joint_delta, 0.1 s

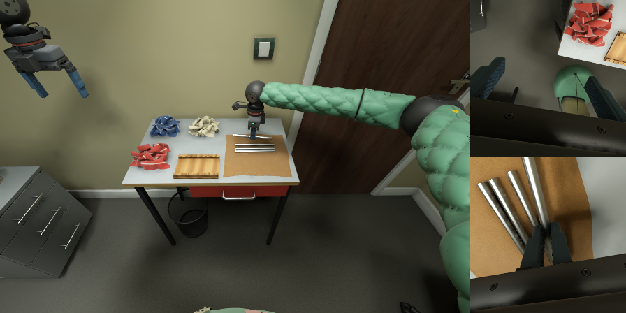R joints 81 32 -93 93 82 -82 -22, 821 -81 847, 0 0 -100, 99 -12 0, 11. L joints 114 75 -102 110 99 -98 35, 668 505 1137, 0 0 -100, 0 -100 0, 110. Torso joints 658. Base. Head 0 46. Camera 144 4 1418, 69 0 -72, 0 -100 0

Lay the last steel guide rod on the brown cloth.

R493504499494493506436489 L500500500500500500500500 B500500500
